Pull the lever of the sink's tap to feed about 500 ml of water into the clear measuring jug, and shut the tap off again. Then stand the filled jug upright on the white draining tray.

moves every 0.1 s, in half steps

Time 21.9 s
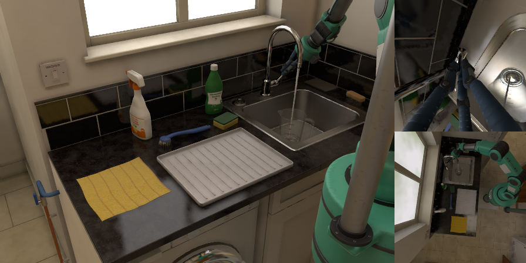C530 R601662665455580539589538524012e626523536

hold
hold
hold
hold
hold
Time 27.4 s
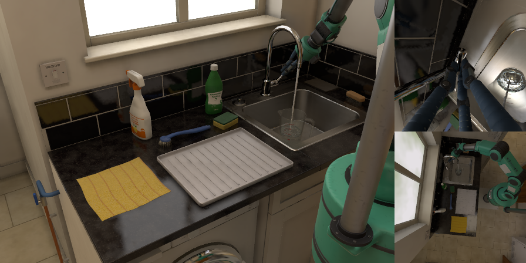C530 R601662665455580539589538524012e626523536

hold
hold
hold
hold
hold
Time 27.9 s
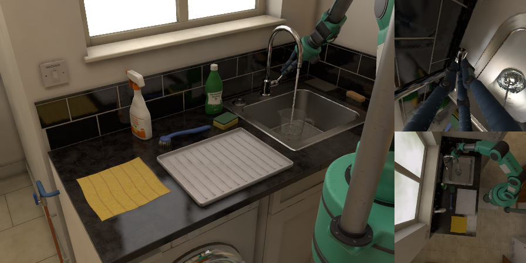C530 R601662665455580539589538524012e626523536

hold
hold
hold
hold
hold
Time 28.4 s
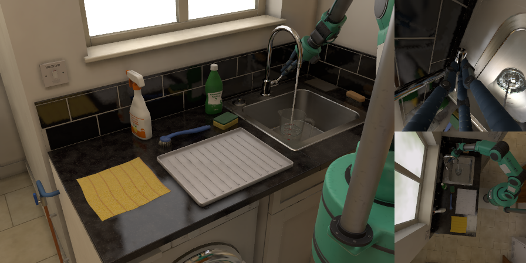C530 R601662665455580539589538524012e626523536

hold
hold
hold
hold
hold
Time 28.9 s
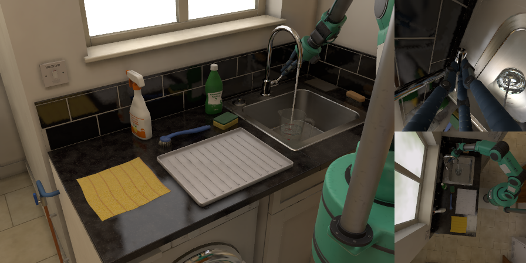C530 R601662665455580539589538524012e626523536

R498502493
R492494501
R486486512
R477478527496498502500
R467474540
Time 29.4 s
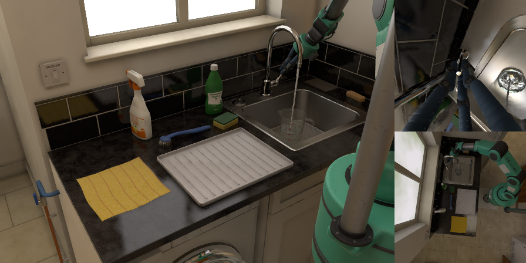C530 R600660667457582536590537523013e624523538

R462476546
R461480548
R464488543
R470494535
R481496521
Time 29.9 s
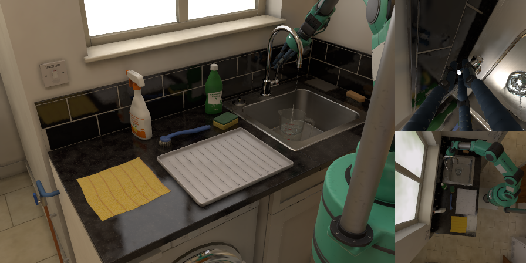C530 R593657677455582535589538524015e621527544

R489498511
hold
hold
hold
R491498508503500502527
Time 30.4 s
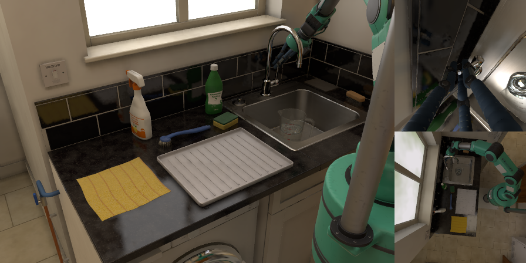C530 R593657677455582536589539524014e622528544

hold
hold
hold
hold
hold
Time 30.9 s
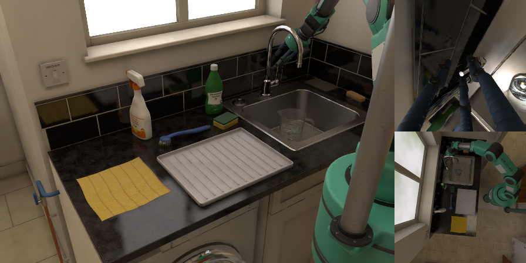C530 R592657678454581537589539525041e621528544

R506490495
R515476487
R533462470499502502500
R552462452496506502500
R566484437495512504505
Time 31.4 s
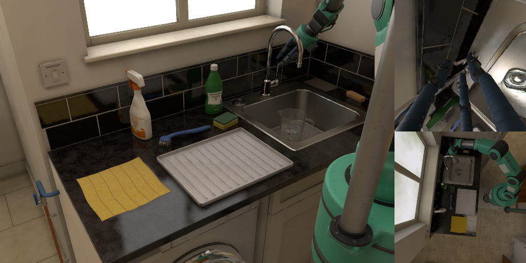C530 R600650671454581537589541521041e624522538

R569518430494516505500
R567550425491520506509
R564562426491522506500
R556562424491524506507
R547566422490524507500
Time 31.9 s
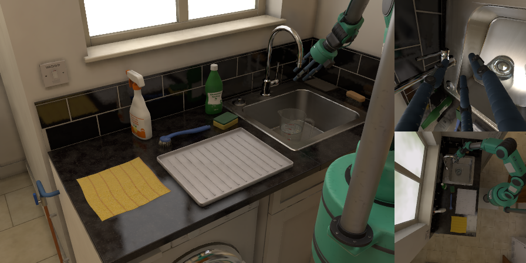C530 R616663651457581541588547500053e632517529

R538574424490526507500
R531578423490526507500
R526576424490526507504
R523576427491524506500
R519562439492520504500
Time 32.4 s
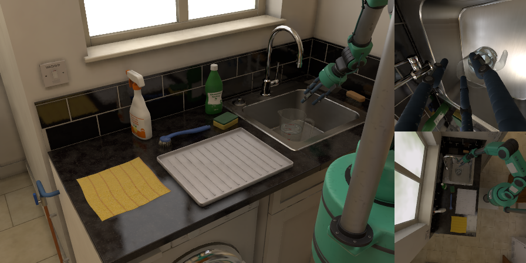C530 R624682633461581543583552479057e636520526

R513544457495514504500
R509526474496508502500
hold
hold
R497500500500500500500
